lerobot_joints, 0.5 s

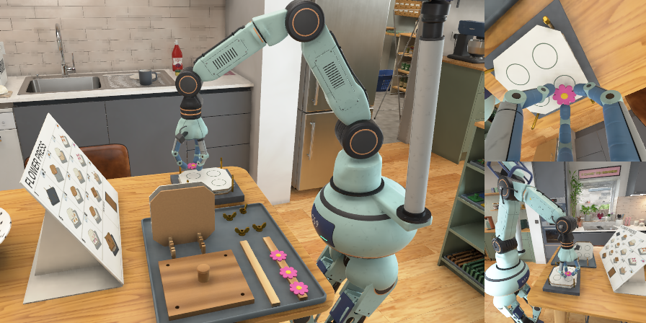R joints 16 19 100 2 55 44, 457 -128 1033, -1 0 -100, 49 -87 -1, 34, tips 0 -27 147, 22 11 147, -20 12 146. Torso joints 287. Base. Camera 654 996 1545, -28 -87 -40, -96 29 2
{"j1.pos": 15.7, "j2.pos": 18.6, "j3.pos": 100.2, "j4.pos": 2.3, "j5.pos": 54.9, "j6.pos": 43.7, "grip.pos": 24, "thumb_x.pos": 0.0, "thumb_y.pos": -26.8, "thumb_z.pos": 146.6, "index_x.pos": 21.7, "index_y.pos": 11.4, "index_z.pos": 146.5, "middle_x.pos": -20.3, "middle_y.pos": 11.6, "middle_z.pos": 146.3, "t1.pos": 287.1, "forward.pos": 0.0, "left.pos": 0.0, "turn_left.pos": 0.0}

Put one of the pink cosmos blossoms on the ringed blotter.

{"j1.pos": 15.6, "j2.pos": 20.2, "j3.pos": 102.1, "j4.pos": 2.5, "j5.pos": 51.0, "j6.pos": 43.5, "grip.pos": 14, "thumb_x.pos": 0.0, "thumb_y.pos": -25.8, "thumb_z.pos": 146.0, "index_x.pos": 20.7, "index_y.pos": 10.4, "index_z.pos": 146.0, "middle_x.pos": -19.9, "middle_y.pos": 11.0, "middle_z.pos": 145.8, "t1.pos": 287.1, "forward.pos": -0.2, "left.pos": -0.1, "turn_left.pos": 0.0}
